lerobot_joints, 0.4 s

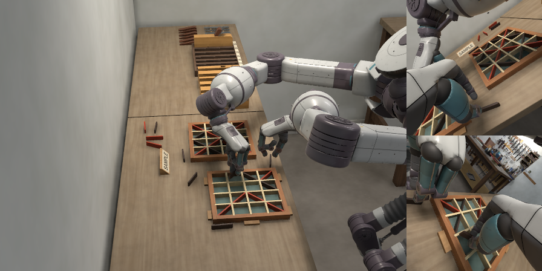R joints 120 34 -81 91 124 -75 -75, 711 17 54, 5 17 -99, -59 80 10, 0, tips 21 47 153, 25 69 155, 9 55 83. L joints 148 24 -107 134 60 -83 111, 572 -67 58, 7 -1 -100, -100 6 -7, 5, tips 22 -40 153, 24 -76 155, 9 -54 93. Torso joints 301. Base. Camera 898 1373 1109, -5 -83 -55, -100 7 -2
{"right_j1.pos": 120.2, "right_j2.pos": 33.5, "right_j3.pos": -80.8, "right_j4.pos": 90.5, "right_j5.pos": 124.3, "right_j6.pos": -75.1, "right_j7.pos": -75.0, "right_grip.pos": 0, "right_thumb_x.pos": 21.3, "right_thumb_y.pos": 47.0, "right_thumb_z.pos": 153.4, "right_index_x.pos": 24.7, "right_index_y.pos": 69.2, "right_index_z.pos": 155.3, "right_middle_x.pos": 8.7, "right_middle_y.pos": 54.6, "right_middle_z.pos": 83.5, "left_j1.pos": 147.6, "left_j2.pos": 24.1, "left_j3.pos": -106.9, "left_j4.pos": 133.7, "left_j5.pos": 60.0, "left_j6.pos": -82.9, "left_j7.pos": 111.2, "left_grip.pos": 4, "left_thumb_x.pos": 21.9, "left_thumb_y.pos": -39.6, "left_thumb_z.pos": 153.4, "left_index_x.pos": 23.9, "left_index_y.pos": -75.7, "left_index_z.pos": 154.9, "left_middle_x.pos": 8.7, "left_middle_y.pos": -54.2, "left_middle_z.pos": 93.1, "t1.pos": 301.3, "forward.pos": 0.0, "left.pos": 0.0, "turn_left.pos": 0.0}

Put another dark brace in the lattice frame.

{"right_j1.pos": 120.0, "right_j2.pos": 33.5, "right_j3.pos": -80.7, "right_j4.pos": 90.5, "right_j5.pos": 124.4, "right_j6.pos": -75.3, "right_j7.pos": -75.2, "right_grip.pos": 0, "right_thumb_x.pos": 23.3, "right_thumb_y.pos": 51.0, "right_thumb_z.pos": 152.4, "right_index_x.pos": 24.7, "right_index_y.pos": 65.2, "right_index_z.pos": 154.3, "right_middle_x.pos": 8.7, "right_middle_y.pos": 54.6, "right_middle_z.pos": 83.7, "left_j1.pos": 147.6, "left_j2.pos": 24.2, "left_j3.pos": -106.9, "left_j4.pos": 133.8, "left_j5.pos": 59.9, "left_j6.pos": -83.0, "left_j7.pos": 111.3, "left_grip.pos": 4, "left_thumb_x.pos": 21.7, "left_thumb_y.pos": -38.8, "left_thumb_z.pos": 153.4, "left_index_x.pos": 23.7, "left_index_y.pos": -76.1, "left_index_z.pos": 154.8, "left_middle_x.pos": 8.0, "left_middle_y.pos": -54.2, "left_middle_z.pos": 93.0, "t1.pos": 301.3, "forward.pos": 0.0, "left.pos": 0.0, "turn_left.pos": 0.0}
